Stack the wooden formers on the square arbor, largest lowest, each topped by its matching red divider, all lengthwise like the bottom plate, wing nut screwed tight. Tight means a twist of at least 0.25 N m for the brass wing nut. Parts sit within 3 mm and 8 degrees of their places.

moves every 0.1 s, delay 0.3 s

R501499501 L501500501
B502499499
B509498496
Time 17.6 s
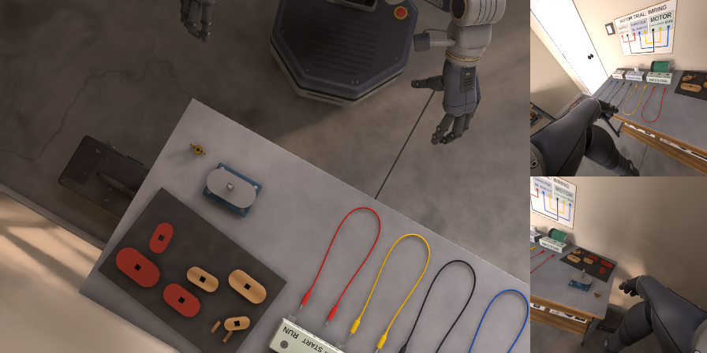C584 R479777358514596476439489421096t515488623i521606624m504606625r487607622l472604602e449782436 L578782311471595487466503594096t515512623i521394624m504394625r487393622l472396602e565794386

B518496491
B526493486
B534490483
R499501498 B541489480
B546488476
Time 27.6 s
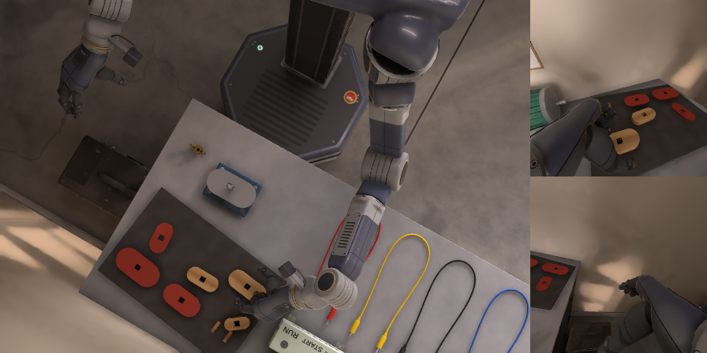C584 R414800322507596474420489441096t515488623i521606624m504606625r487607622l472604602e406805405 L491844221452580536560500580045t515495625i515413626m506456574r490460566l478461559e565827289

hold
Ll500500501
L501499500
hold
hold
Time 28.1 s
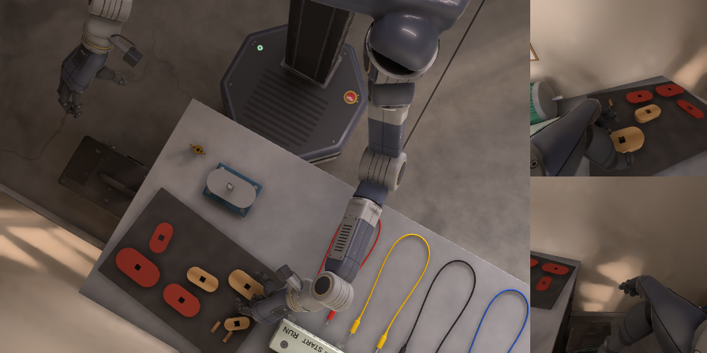C584 R414800322507596474420489441096t515488623i521606624m504606625r487607622l472604602e406805405 L490847220452580536560500580043t515493625i515413626m506456575r490460566l479461559e565827289

L501500501t500501500i500499500
L501503501t500497500i500503500
L500507501
L500508501
L500507501t500498500i500503500
L500506501t500498500i500504500
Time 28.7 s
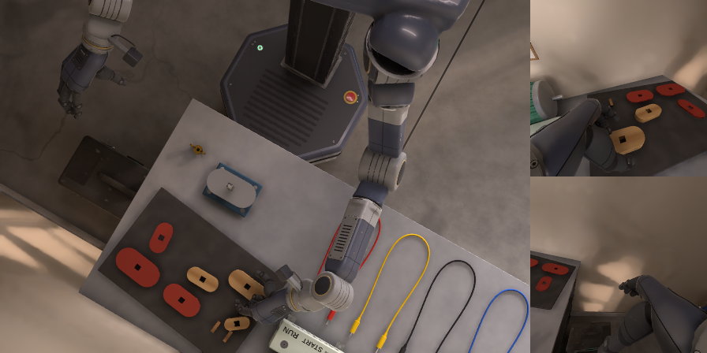C584 R414800322507596474420489441096t515488623i521606624m504606625r487607622l472604602e406805405 L490849220452580536559500580041t515492625i515415626m506456575r490460566l479461559e565827290

L501506501
L501505502t500498500i500504500
L500503502t500497500i500505500
L500502501i500505500
Lt500497500i500506500
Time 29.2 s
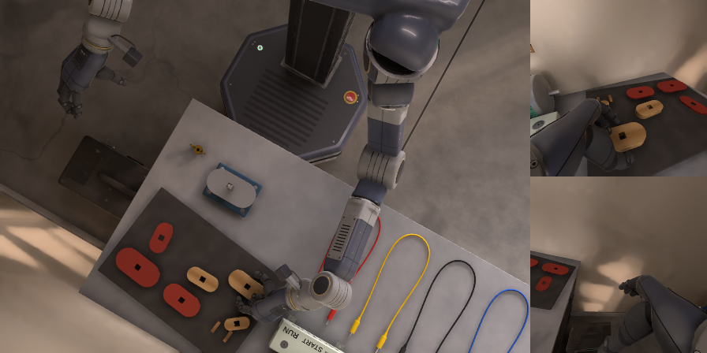C584 R414800322507596474420489441096t515488623i521606624m504606625r487607622l472604602e406805405 L490853220452580536560500580036t515490625i515420626m506456575r490460566l479461559e564828291

L501500501t500497500i500506500
Lt500496500i500506500
Lt500496500i500507500
L501498501t500500499i500502500
L500488503t501492499i501510498m500500499r500500499l500500499
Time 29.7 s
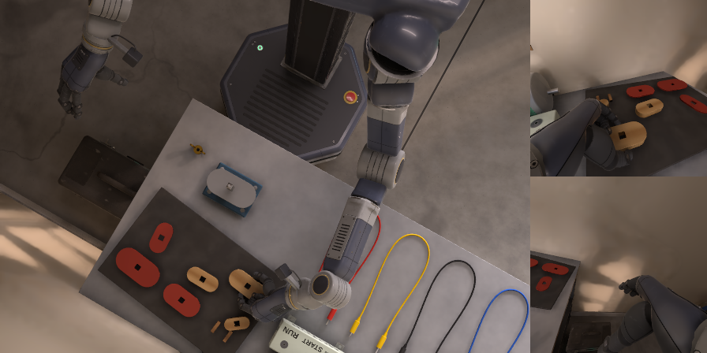C584 R414800322507596474420489441096t515488623i521606624m504606625r487607622l472604602e406805405 L490853220452580536560500580028t515485625i515428626m506456575r490460566l479461559e564828291

L500476507t501482497i502517495m500500497r500500497l500500497
L498469518500499501500t502475495i503523492l501500497
L496469529500498501500i503522493m500500497r500500497
L495471537500498500500t502474495i503523493m500500497r500500497l501499498
L494472541500498500500m500500497l501499498e504509515
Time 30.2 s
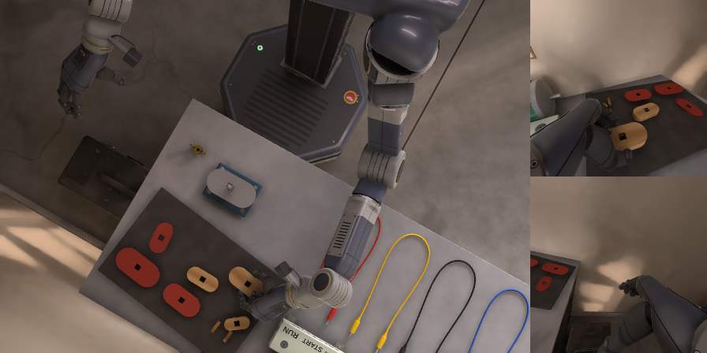C584 R414800322507596474420489441096t515488623i521606624m504606625r487607622l472604602e406805405 L489845224451580535559500581026t515485624i515431625m506456572r490460564l478461557e565829292

L494473542500498500500m500500497r500500497l500500498
L494473542501498500500m500500497r500500497l500500498
L493474542501498500500
L493476543500498500500m500500497r500499497l500499498
L493480545500497500500
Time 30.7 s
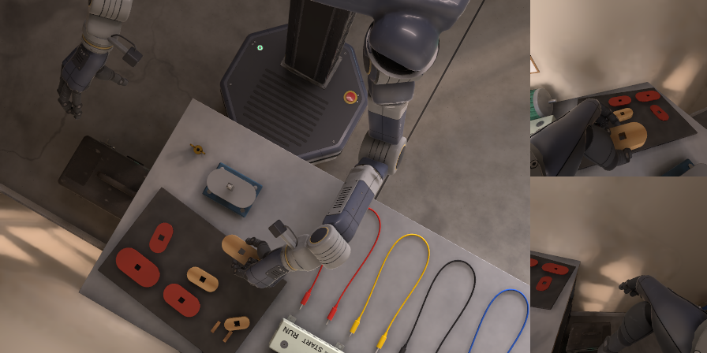C584 R414800322507596474420489441096t515488623i521606624m504606625r487607622l472604602e406805405 L486830245449580533555501584025t515484625i515431626m506456568r490460560l479460554e566834301

L493486547501497500500m500500497l500499498
L493493546501498500500
L495498540500499500500m500499498r500499499l500499499
L496500529500499500500
R501500500 L498501517
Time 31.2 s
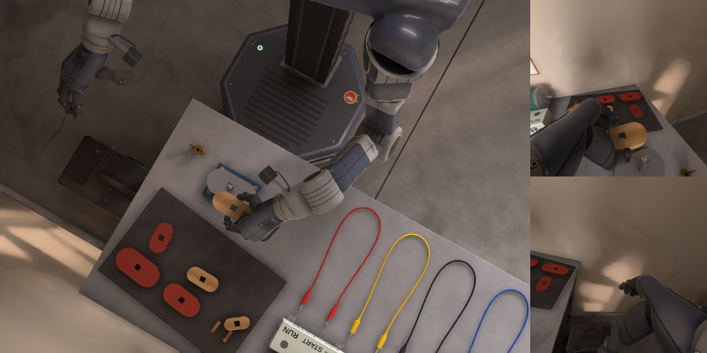C584 R414800322507596474420489441096t515488623i521606624m504606625r487607622l472604602e406805405 L482821269448580530550500587025t515484625i515431626m506456564r490459557l478459551e564838310

L500501508r499499499
hold
hold
hold
hold
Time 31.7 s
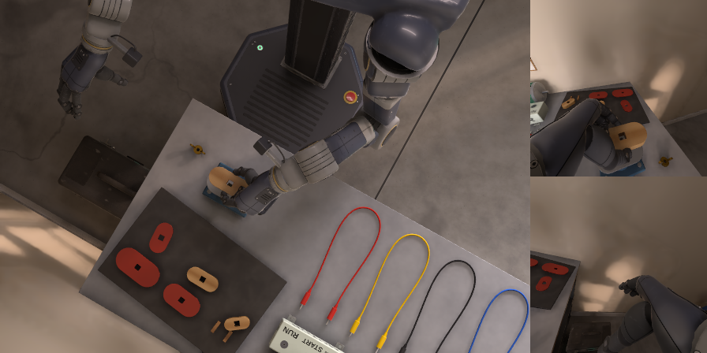C584 R414800322507596474420490441096t515488623i521606624m504606625r487607622l472604602e406805404 L481821278447580529549500587026t515484625i515431626m506455563r490458556l478458551e563840316

R501499501
hold
L501500500
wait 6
L500506499500499499500
L499512498499499499500
L499513499
L501513500
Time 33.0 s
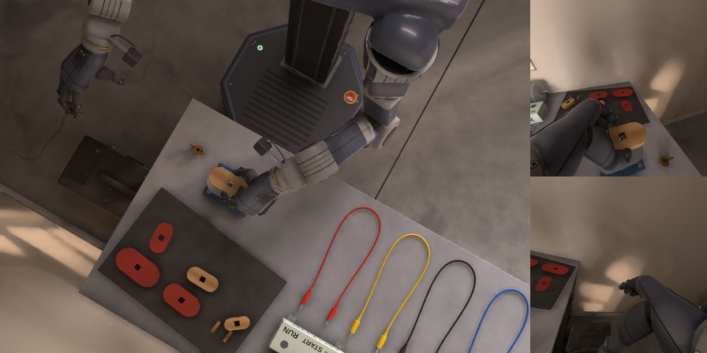C584 R414800322507596474420489441096t515488623i521606624m504606625r487607622l472604602e406805405 L480822278448580529548500587026t515484625i515431626m506455563r489458556l478458551e563840316

L501519501500499500500
L501526501
L501528501
L502526501
L502519500
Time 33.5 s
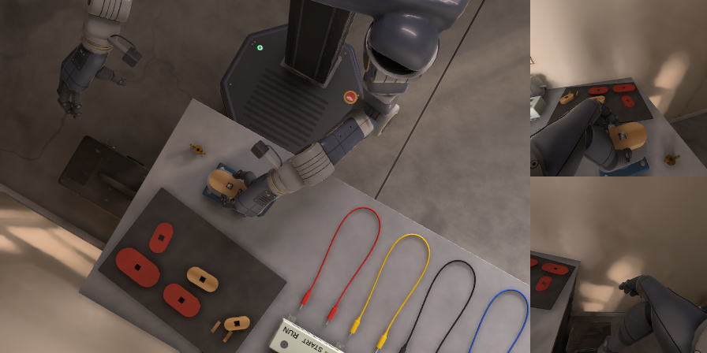C584 R414800322507596474420489441096t515488623i521606624m504606625r487607622l472604602e406805405 L480834277448581528548500588026t515484625i515431626m506455563r489458556l478458551e563842327

L501511500
L501504500
hold
hold
Rm500499500
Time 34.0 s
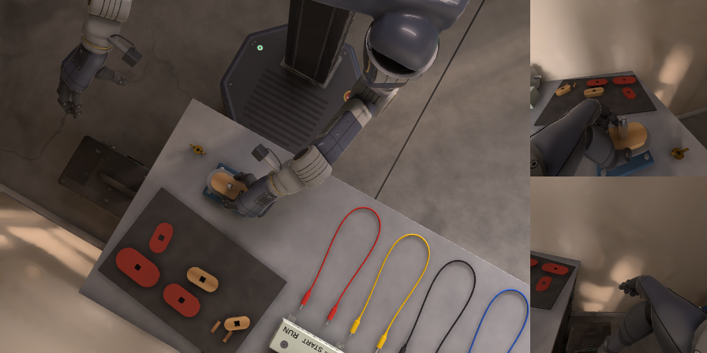C584 R414800322507596474420489441096t515488623i521606624m504606625r487607622l472604602e406805405 L480842277448581528548500588025t515484625i515431626m506455563r489458556l478458551e563843336

Ri498500500m500485500r500492501l500499501
Ri496500500m500453485r500462496l502480507
Ri495500500m501444465r502437471l505448498
Rm502457453r502445450l507437472
Ri498500500m502481463r502472451l505457452
Rr501495472l503484462
Rl500501482
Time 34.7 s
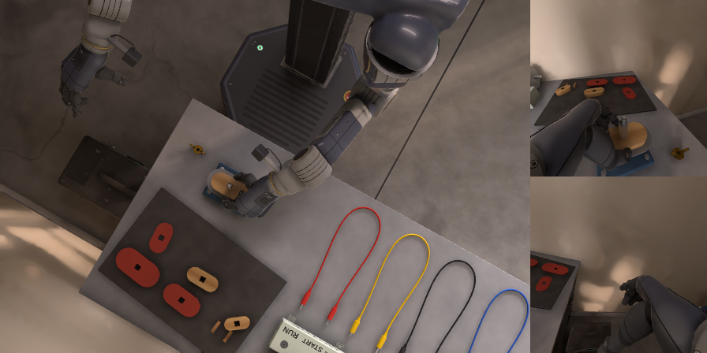C584 R414800322507596474420489441076t515488623i517605624m505554602r488554607l475567608e406805405 L480842277448581528548500588025t515484625i515431626m506455563r489458556l478458551e563843336

Rr500501497l500501495
R502503494500499499500t500508501i499492501r500500498l500501496 Lt500487498i501512497
R503509481499498498500t500506502i499493502 Lt501500500i500501500
R505515468498497497500t500520504i500480504m500500497r500500497l501500497 L503493499t500502500i500499500
R506519459497496496500t500506500i500495500m500500499r500500499l501500500 L507481497t500503500i500498500
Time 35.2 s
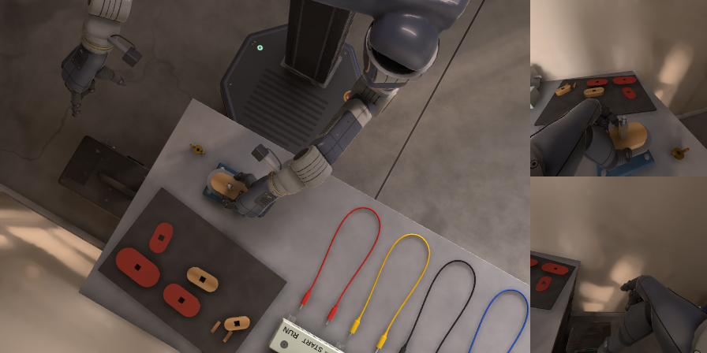C584 R414800322507596474420490440071t515488623i516605624m506543575r490541567l478539561e406805404 L480842277448581528548500588026t515484625i515431626m506455563r489458556l478458551e563843336

R506522455496496495500t500501499i500498499e504511479 L512469495t500503500i501497500
R506523454496496495500m500500501r500500501l500500501 L518461493t500506500i501489500m500501503r500501502l500501501
R506523454496495495500t500498498m500500501 L526460492t500505500i500489500m500501506r501503503l500500503
R506523453496495496500t500513501i501486501m500500499r500500499l500500499 L535466491t499501500r500502506l500501503e508494471
R506523453496496496500t500502500i501500500m500500501r500500501l501500500 L541474490m500500506r500501504l501502506
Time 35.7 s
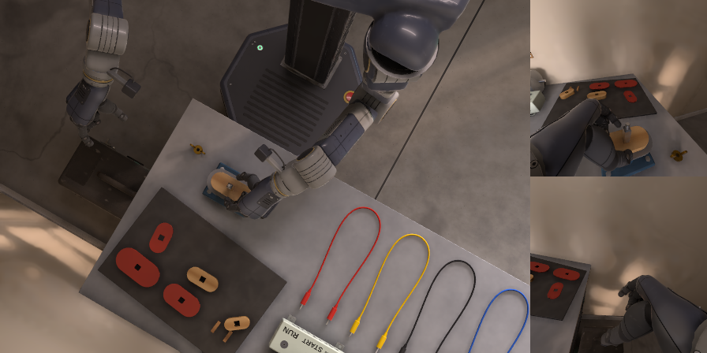C584 R416810301517594470424493436053t515500625i515593626m506543573r490540565l479539559e407811393 L483832275448581528547500588031t515487625i516427626m506455563r489458556l478458551e564842326

R506522453496496495500i500503500e504504475 L545479489t500498500m500500506r500500503
R506522454496495495500m500500501r500500501l500500501e504502475 L545482490r500500502l500500503
R505522454496495495500e505502474 L543484491r500500502l500500502
R505523453496496495500e506501472 L535488492m500500501r500500502
R505523453496496495500e507499471 L523492495r500500502
